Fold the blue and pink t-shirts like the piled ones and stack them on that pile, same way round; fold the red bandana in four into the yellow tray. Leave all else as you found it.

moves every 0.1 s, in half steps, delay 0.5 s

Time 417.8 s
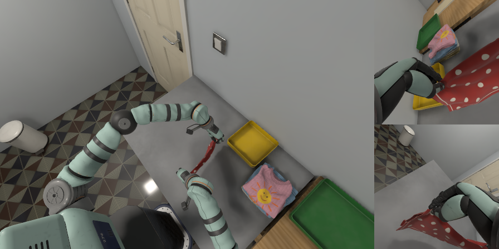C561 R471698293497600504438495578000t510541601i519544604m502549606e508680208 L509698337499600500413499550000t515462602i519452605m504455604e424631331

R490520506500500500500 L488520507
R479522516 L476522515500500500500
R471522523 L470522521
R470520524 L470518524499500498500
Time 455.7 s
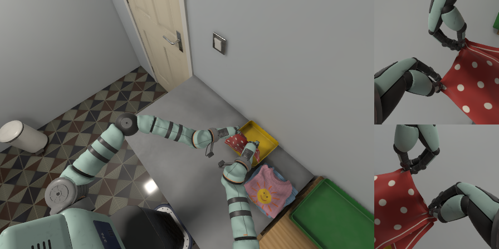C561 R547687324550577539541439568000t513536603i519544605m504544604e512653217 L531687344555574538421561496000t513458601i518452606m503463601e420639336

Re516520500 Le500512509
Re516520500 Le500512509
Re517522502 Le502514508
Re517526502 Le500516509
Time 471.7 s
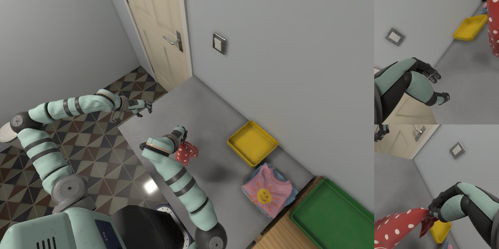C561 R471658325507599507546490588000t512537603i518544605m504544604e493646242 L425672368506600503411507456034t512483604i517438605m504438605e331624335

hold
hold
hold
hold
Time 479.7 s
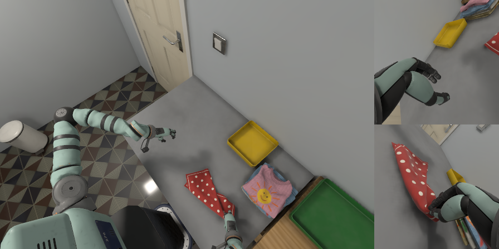C561 R514731255501599514510486599000t511537603i518543604m504544604e499696154 L449702346507600503407507463034t512483604i517438605m504438605e353642350

R501496502 L498498501
hold
R498498501 L499498498
R497498499
hold
L499498498500502500500
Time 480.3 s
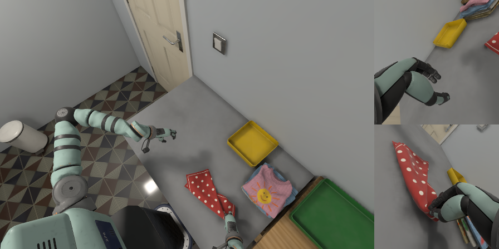C561 R514731255501599514509486599000t511537603i518543604m504544604e499696154 L449702346507600503407507463034t512483604i517438605m504438605e353642350

L504500491
L509504483502502499500
L513506479503502496500
L517508477503502496500t500499500i500499500
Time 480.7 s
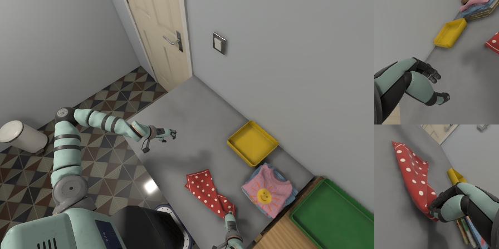C561 R514731255501599514509486599000t511537603i518543604m504544604e499696154 L449702346507600503407507463034t512483604i517438605m504438605e353642350

L518512474501504497500t501500500i500501500m500501500
L519514473500504496500
L520514470502504495500
L519516469502504495500i500499500m500499500
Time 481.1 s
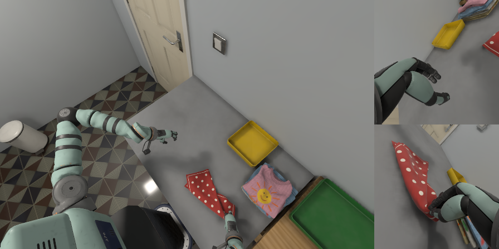C561 R514731255501599514509486599000t511537603i518543604m504544604e499696154 L451703343508600503407508464034t512483604i517438605m504438605e355644351

L520518466502504495500i501500500m500500501
L522518465502504495500
L522520465502504495500i500501500m500501500
L522522465502504495500i500499500
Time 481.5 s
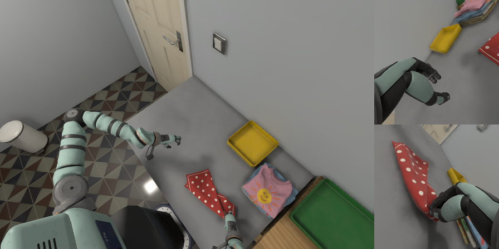C561 R514731255501599514509486599000t511537603i518543604m504544604e499696154 L455706338510599503406511467033t513483604i517438605m504438605e359648352

L522524465502506495500t500499500i500501500e533534498
L521524463502506495500e532536496
L522524461502504495500e534538495
L522526461502504495500i500499500
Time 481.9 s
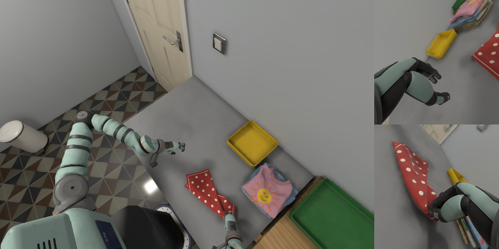C561 R514731255501599514509486599000t511537603i518543604m504544604e499696154 L461712330515599504406515470033t513483604i518438605m504438606e366656353

L522526458502504495500i499500500
L522526458502504495500
L521526459502504495500i500501500
L517526461502504495500
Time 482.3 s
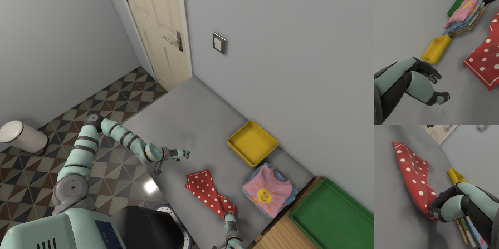C561 R514731255501599514509486599000t511537603i518543604m504544604e499696154 L465717323518598505405519474032t513483604i518439605m504439605e371662352

L514526467502504495500
L511526474502504495500
L506526483502504495500
L502526492
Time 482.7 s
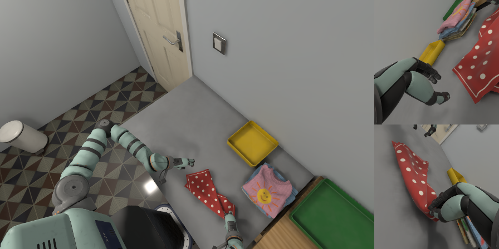C561 R514731255501599514509486599000t511537603i518543604m504544604e499696154 L471724313522597505405523477031t513482604i517439605m504439605e380674349

L500526496501502497500
L497526499e500510496
L497524499
L497520499
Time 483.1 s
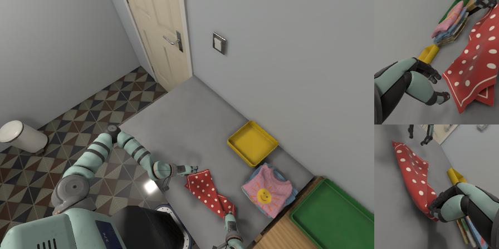C561 R514731255501599514509486599000t511537603i518543604m504544604e499696154 L474730308526596506406526480031t513482604i518439605m504439605e383681347

L497512499
hold
hold
hold
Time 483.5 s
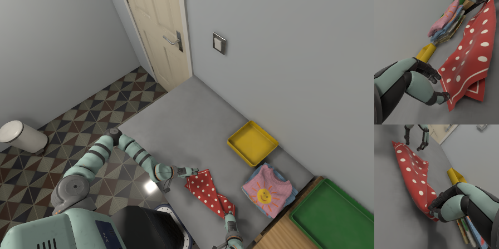C561 R514731255501599514509486599000t511537603i518543604m504544604e499696154 L474737307527596506406528481031t513482604i518439605m504439605e383685345

L495498498t499501500
L487498498
L482498496
L482498496t500502501
L481498495
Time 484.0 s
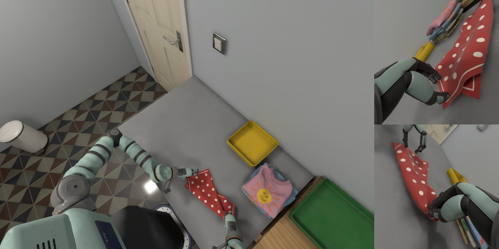C561 R514731255501599514509486599000t511537603i518543604m504544604e499696154 L474738307527596506406528481030t513482604i518439605m504439605e382686344

L479498496
L479498496
L479498496
L481498495t500503500
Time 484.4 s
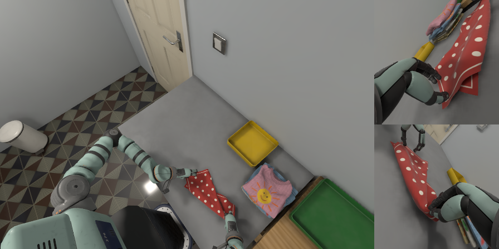C561 R514731255501599514509486599000t511537603i518543604m504544604e499696154 L472738307527596506406528481030t512481604i518439605m504439605e380687345

L481498495
L482498496
L485498497t499503500
hold
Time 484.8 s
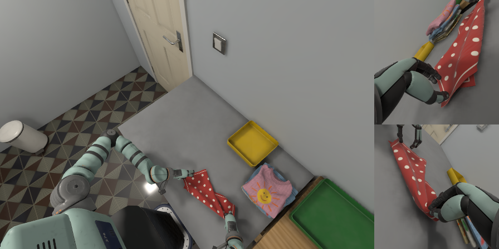C561 R514731255501599514509486599000t511537603i518543604m504544604e499696154 L468738306527596506406528481029t513481605i518439605m504439605e377687345

hold
hold
hold
hold
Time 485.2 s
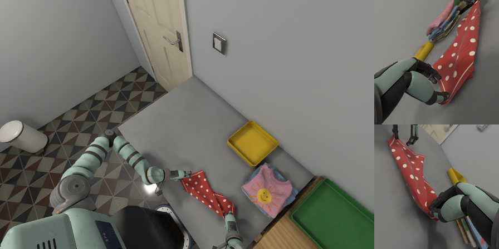C561 R514731255501599514509486599000t511537603i518543604m504544604e499696154 L464738305527596506406528481030t513482604i518439605m504439605e373687345

L499490498499498503500t500501500
L502480499497496504500t500496500i500502500m500501500
L503472498498496505500t500499500i500501500e518482508
L505470497499496507500t500496500i500502500e523480508
L508474498499496507500t499500500i500500501m500501500e524488505
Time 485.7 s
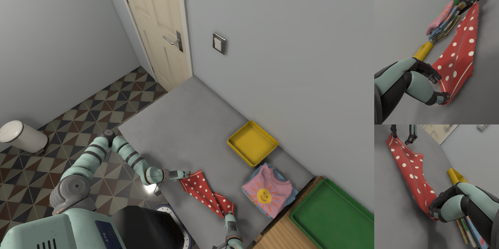C561 R514731255501599514509486599000t511537603i518543604m504544604e499696154 L464738305527596506406528481031t513482604i518439605m504439605e373687345

L511480499498494505500t500501500e524492503
L516484500498492508500t500501500
L522488502498492508500i500500499
L529490502498492508500
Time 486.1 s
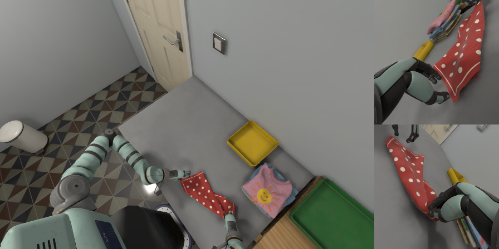C561 R514731255501599514509486599000t511537603i518543604m504544604e499696154 L464734305523597506405524478029t513481604i518441605m504440605e377684346

L535490506496492509500
L542490506496492509500
L545492507496492509500
L543494508497492511500
